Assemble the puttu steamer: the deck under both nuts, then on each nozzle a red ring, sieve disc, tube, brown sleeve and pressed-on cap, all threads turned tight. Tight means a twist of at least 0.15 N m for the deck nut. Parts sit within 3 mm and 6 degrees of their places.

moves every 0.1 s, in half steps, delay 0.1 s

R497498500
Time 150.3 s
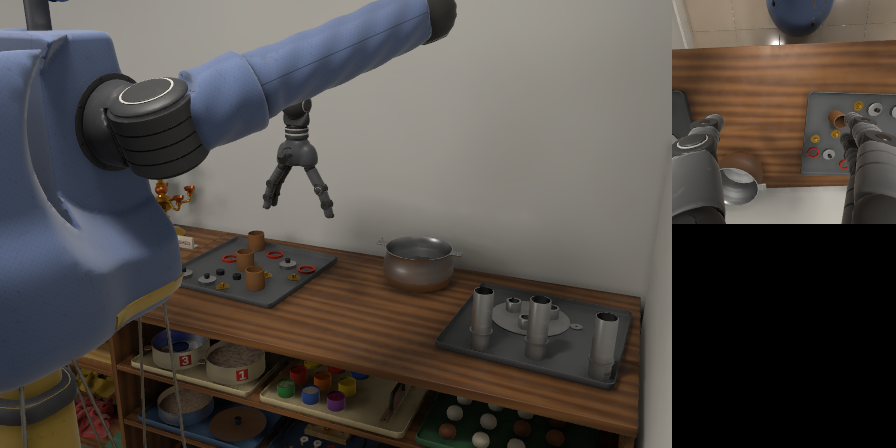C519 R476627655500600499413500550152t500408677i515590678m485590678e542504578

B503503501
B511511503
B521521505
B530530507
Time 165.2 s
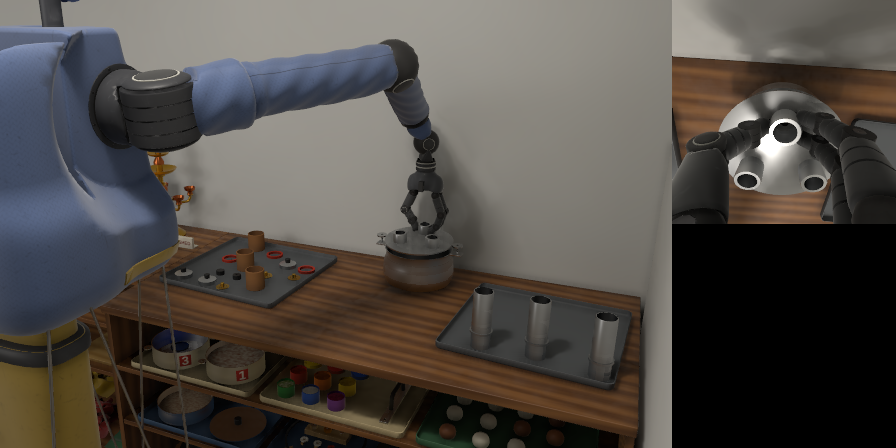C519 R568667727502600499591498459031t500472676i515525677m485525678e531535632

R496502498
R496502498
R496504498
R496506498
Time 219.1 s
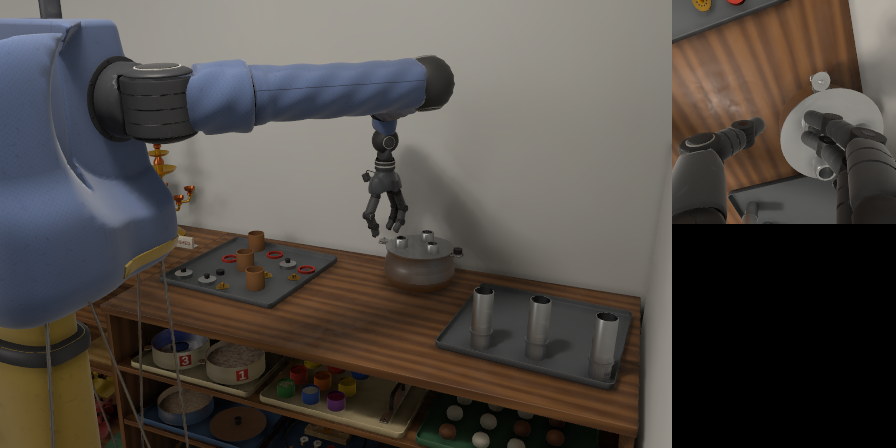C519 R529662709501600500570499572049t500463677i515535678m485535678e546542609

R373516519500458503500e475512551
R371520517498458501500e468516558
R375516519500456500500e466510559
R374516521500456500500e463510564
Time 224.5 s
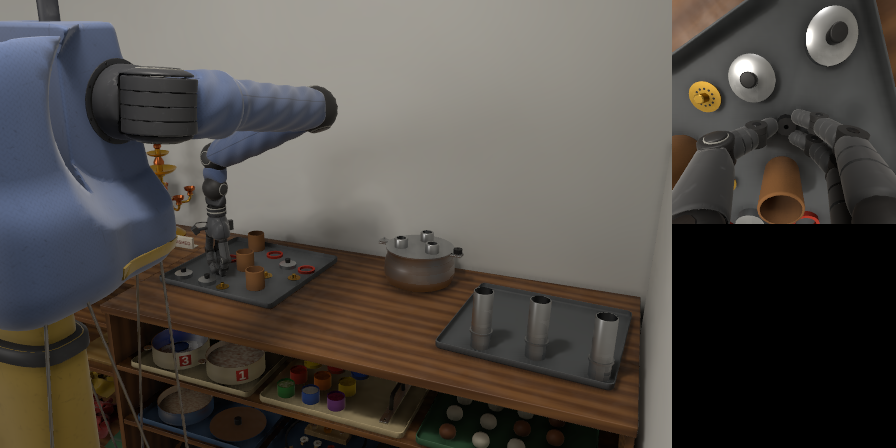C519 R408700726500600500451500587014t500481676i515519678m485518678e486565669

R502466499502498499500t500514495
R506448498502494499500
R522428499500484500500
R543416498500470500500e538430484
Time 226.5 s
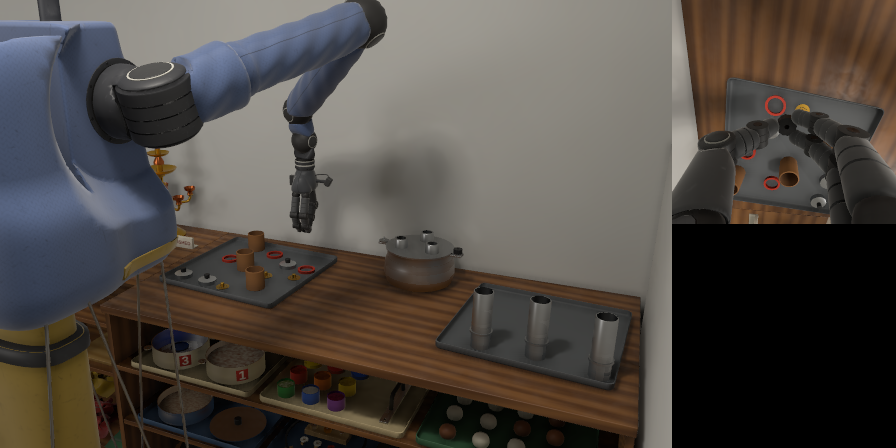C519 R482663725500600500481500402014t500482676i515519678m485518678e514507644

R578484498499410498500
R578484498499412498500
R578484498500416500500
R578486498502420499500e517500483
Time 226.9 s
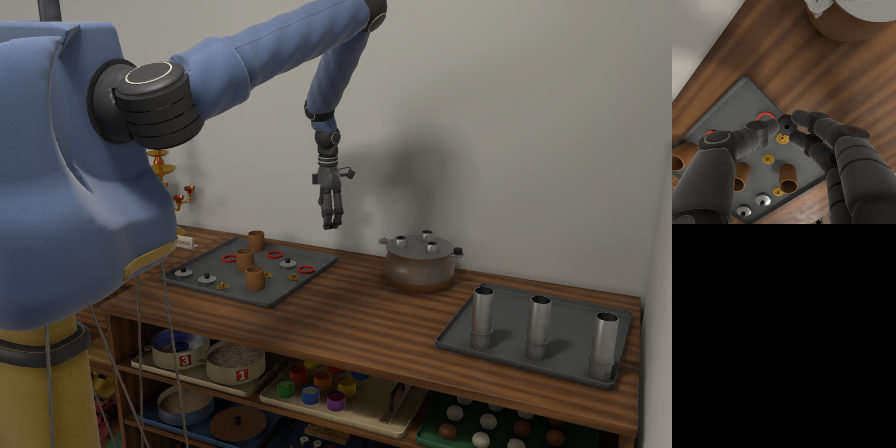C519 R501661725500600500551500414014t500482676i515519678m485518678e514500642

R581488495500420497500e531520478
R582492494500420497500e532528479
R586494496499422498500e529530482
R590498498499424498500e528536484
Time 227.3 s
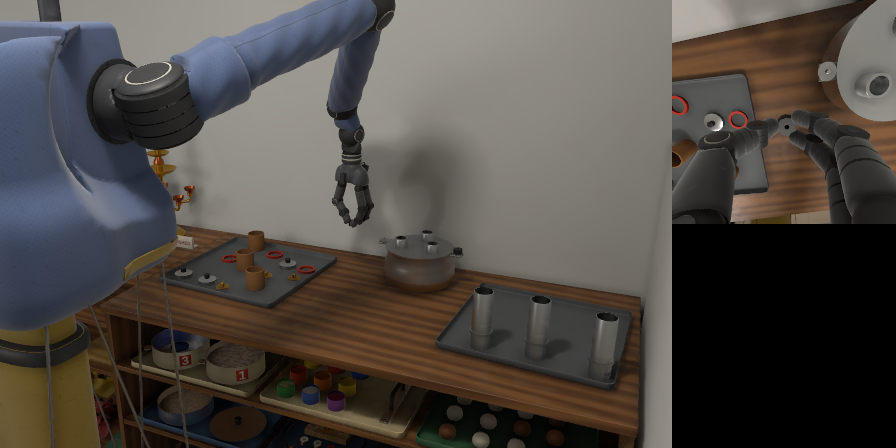C519 R517659724500600500587500450014t500482676i515519678m485518678e520503636

R588508498500430497500e528542487
R576520496500444497500e519546499
R555528497500462497500e515552504
R526534498499480498500e516556501
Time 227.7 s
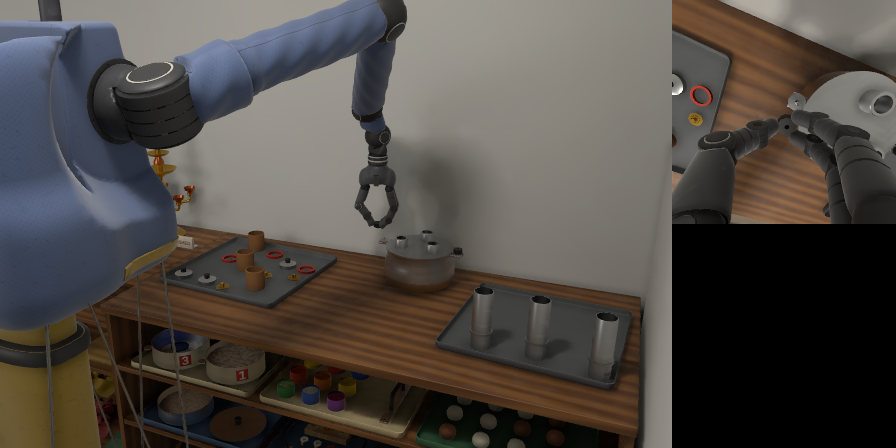C519 R535662724500600500600500494014t500482676i515519678m485518678e525510634

R507528500502492499500e514552502
R499512498e508532501
hold
hold
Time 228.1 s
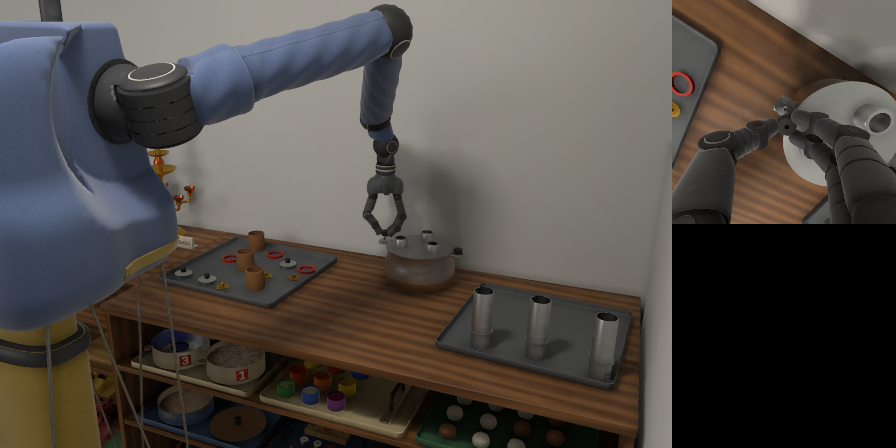C519 R538668724500600501600500500014t500482676i515519678m485518678e527516632

hold
R497498500
hold
hold
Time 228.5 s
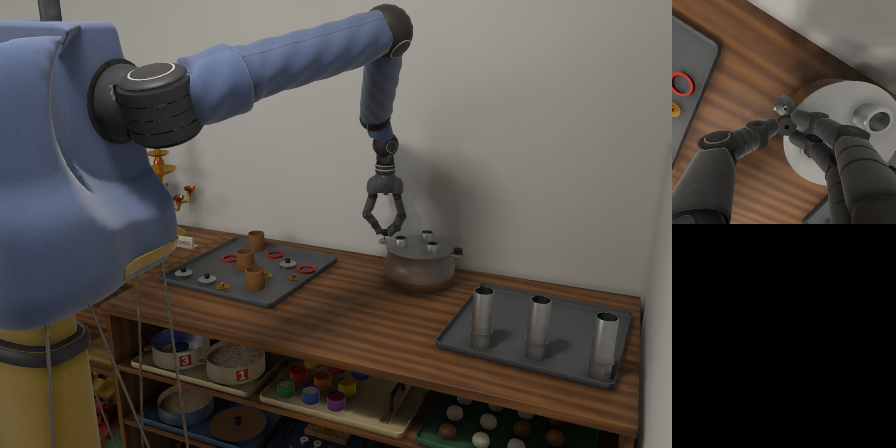C519 R537668724500600501600500500014t500482676i515519678m485518678e527516632

hold
Rt500513495i500490496m500487495
hold
R494494499
hold
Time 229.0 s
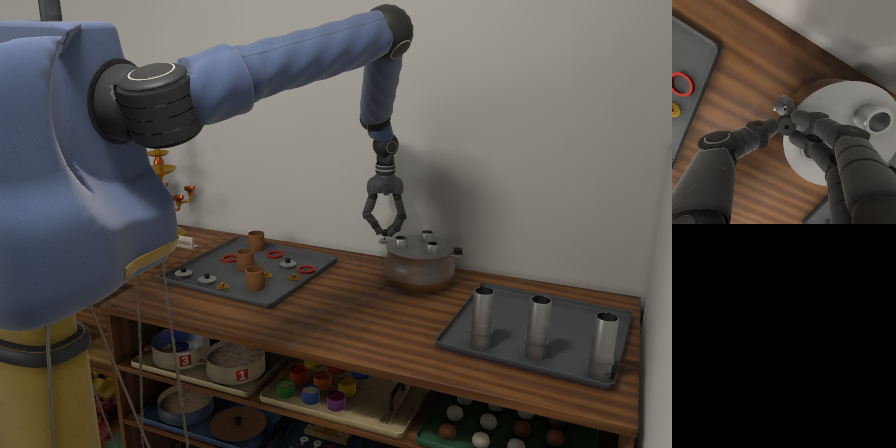C519 R537668724500600501600500500014t500482676i515519678m485518678e527516632

hold
hold
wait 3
R496498508e496524508
R497498517e493534515
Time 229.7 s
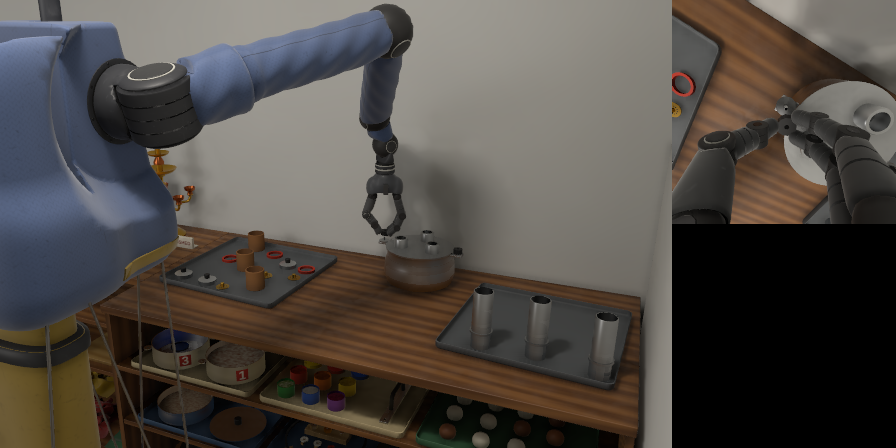C519 R537668726500600501600500500014t500482676i515519677m485518678e527516633

R497502520e493538520
R496500518e496534518
R496506508e501534509
R498504501500500500500e504532505
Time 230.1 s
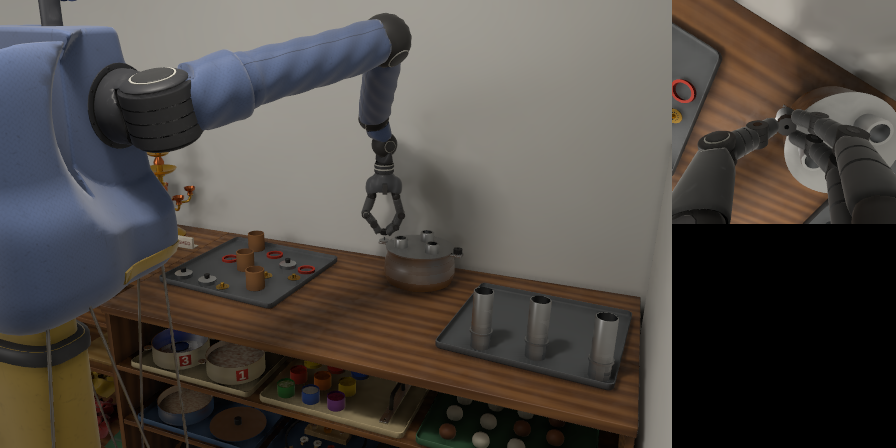C519 R537669729500600501600500500014t500482676i515519677m485518678e527522634

R499504498e504532505
R497502500e504528502
R497504500
R496504498
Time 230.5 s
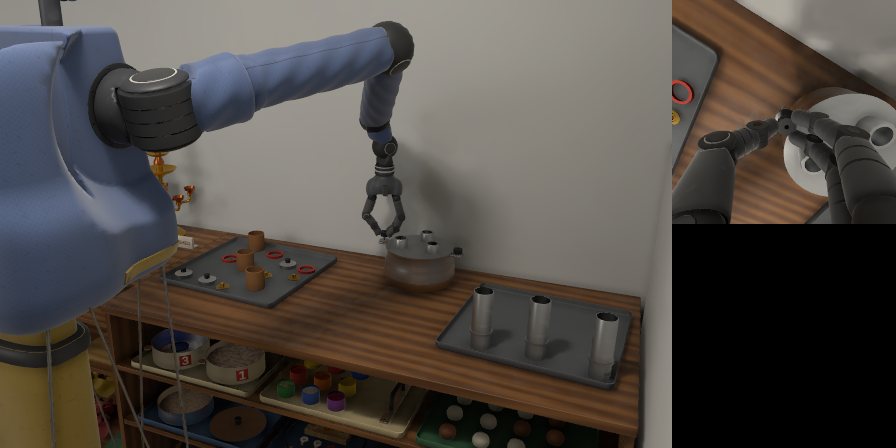C519 R537670729500600500600500500014t500482676i515519677m485518678e529525633

R496504498
R497502500
hold
hold
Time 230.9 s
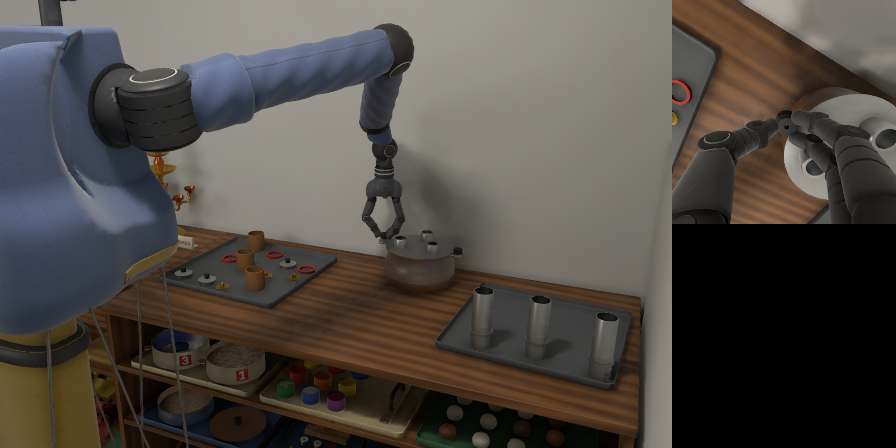C519 R537671729500600500600500500014t500482676i515519677m485518678e528526634

hold
R496500498
R497502500
R497504500
R497502500500506500500
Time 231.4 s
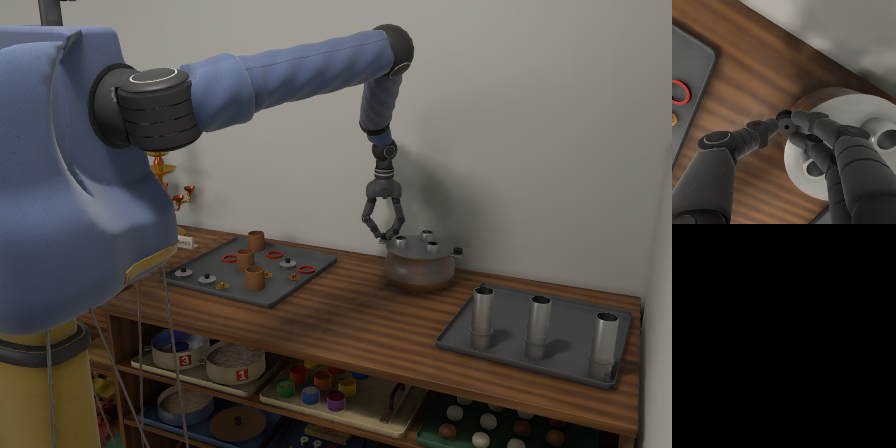C519 R537672729500600500600500500014t500482676i515518677m485517678e528527634

R497500500500544500500
R498500501500586500500
R498500501501606502500
R500500500501610502500
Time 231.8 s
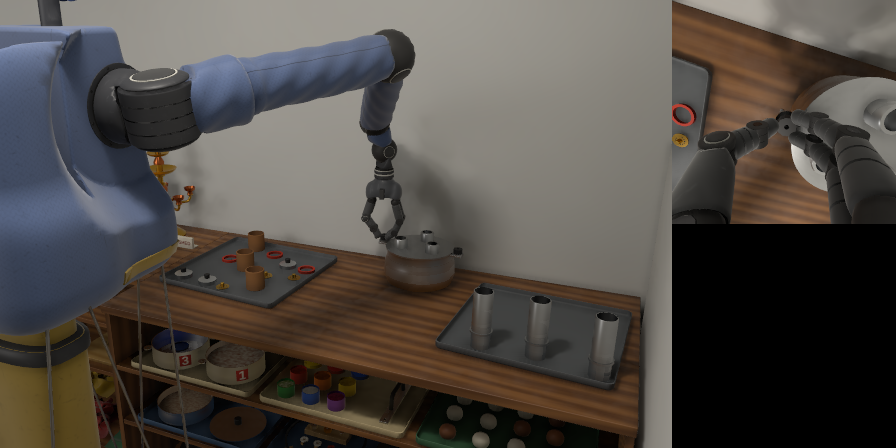C519 R537672729500600500587500451014t500482676i515518677m485517678e531533632

R500500500501610502500
R500500500500608500500
R499500498500608500500
R499500498500606500500
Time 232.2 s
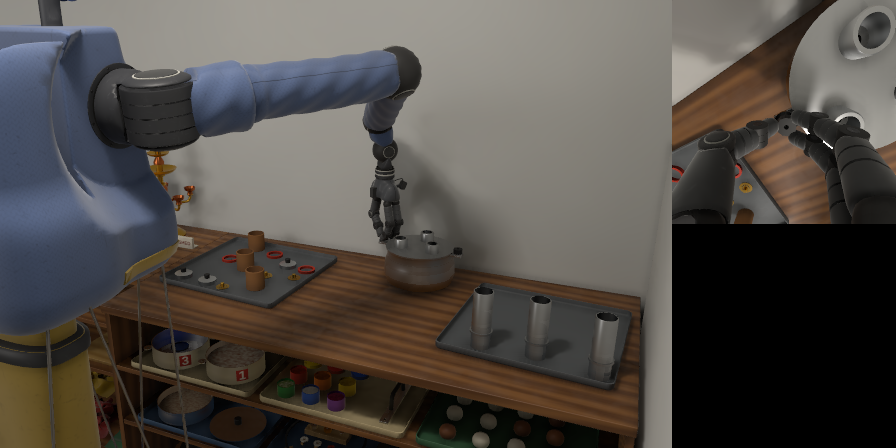C519 R537672730500600500535500406014t500482676i515518677m485517678e534541629

R500500497501606502500e505536496
R500500497501604502500
R499500496500604500500
R499500496500604500500
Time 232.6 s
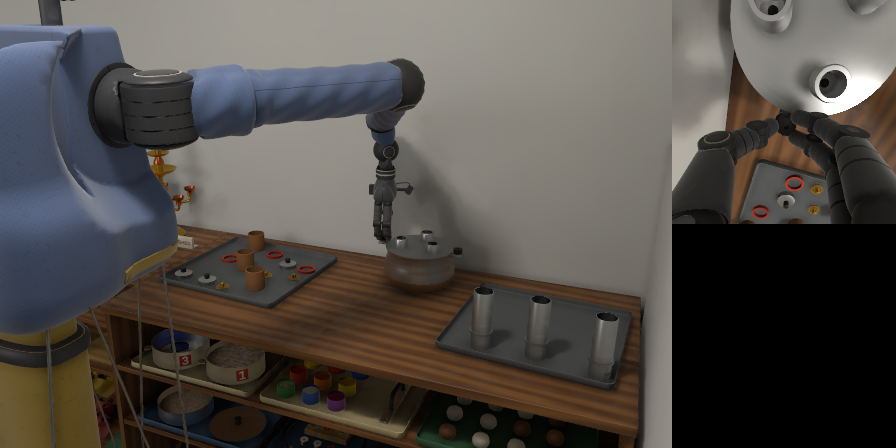C519 R538672730500600500459500409014t500482676i515518677m485517678e535548627

R499500496500604500500
R499500496500604500500
R498500494500604500500e498532501
R498502494501604502500
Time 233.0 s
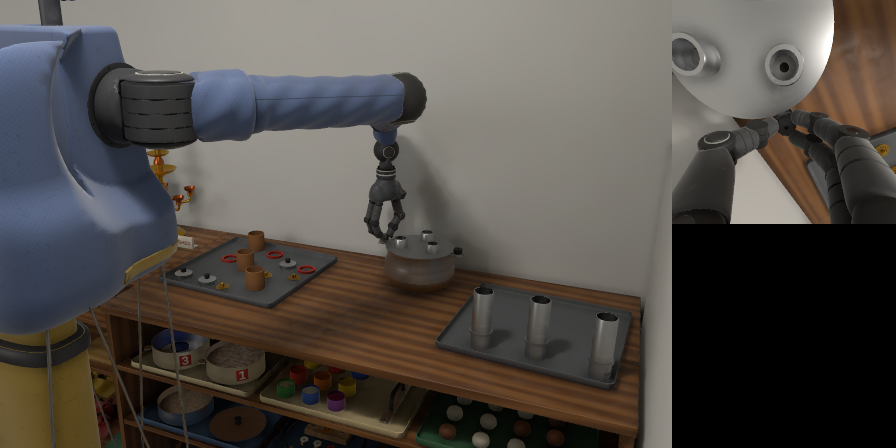C519 R538672729500600500407500462014t500481676i515518677m485517678e536554625

R498500494501604502500i500492498m500488496
R498500494500602500500
R496502495500600500500
R496502495500598500500e494528502
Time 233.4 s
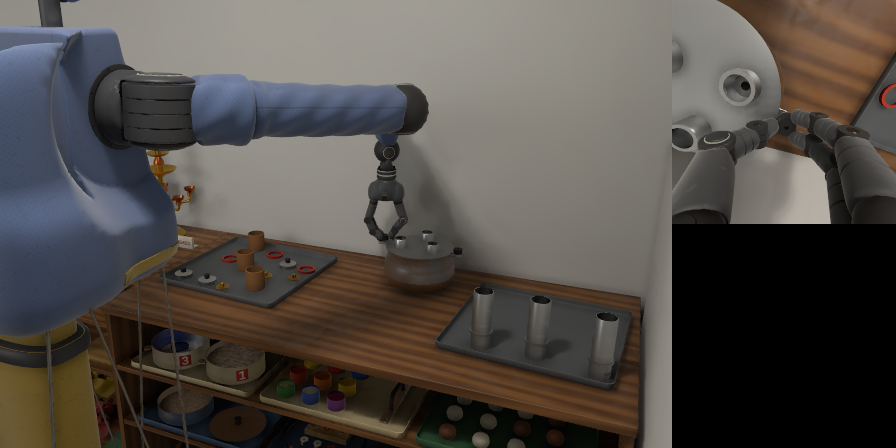C519 R539672729501600501407500536014t500482676i515518677m485517678e537560623

R496500495501598502500
R495502496501600502500
R495502496500600500500
R495500496498598501500e492522506
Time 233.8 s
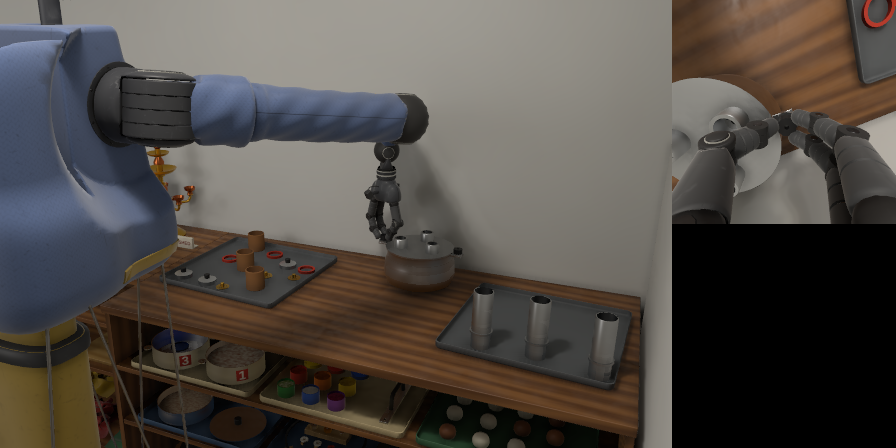C519 R538672728500600501455499590014t500482676i515518678m485517678e537565622

R495502496498598501500
R495500496500600500500
R495500496500600500500
R495502496501598502500e495518506
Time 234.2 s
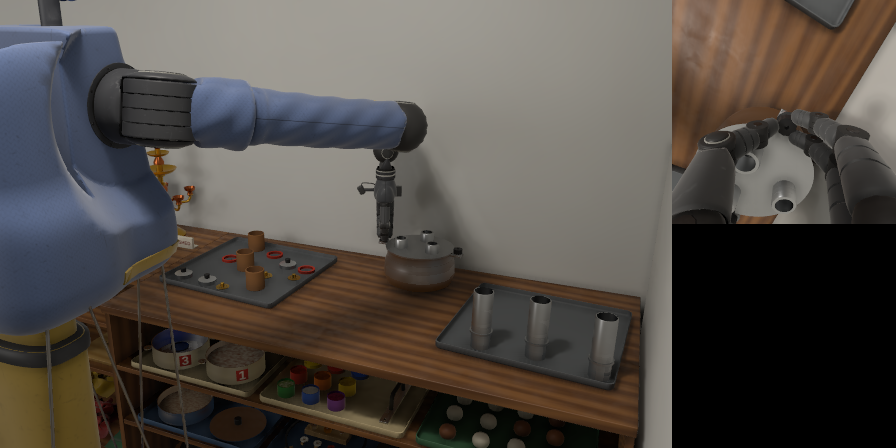C519 R538672728500600500527500596014t500482676i515519678m485517678e537570622

R496500498500596500500e494510505
R496500498500584500500e495504506
R496502498500548500500
hold
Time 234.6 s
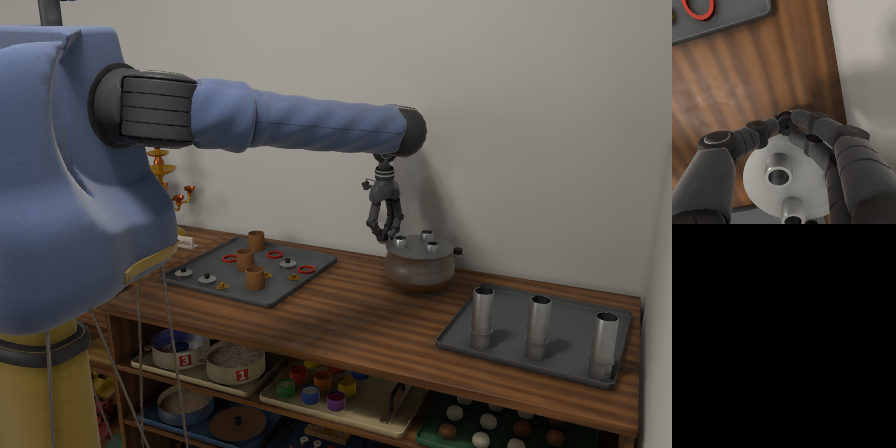C519 R537672728500600501579499561014t500482676i515519678m485517678e536570622

hold
R498500497t500512495m500489496
R498498497500492500500t500506498i500496499m500495498e499486508
R499496498500458500500t500499500i500501500m500501500
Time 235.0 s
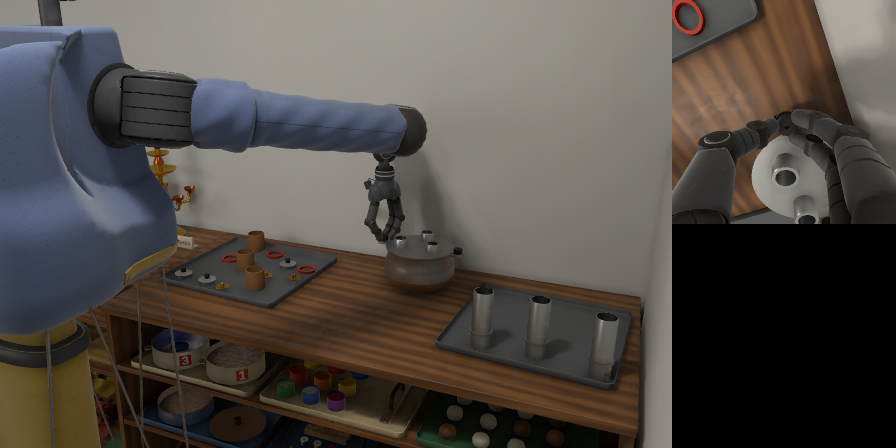C519 R537672728500600501580499560014t500482676i515519678m485517678e537569622

R500496497499420498500t500498500i500502500m500502500
R500494497499402498500t500497500i500503500m500503500
R499492498499398498500t500497500i500504500m500504500
R497492500500398500500t500496500i500504500m500505500
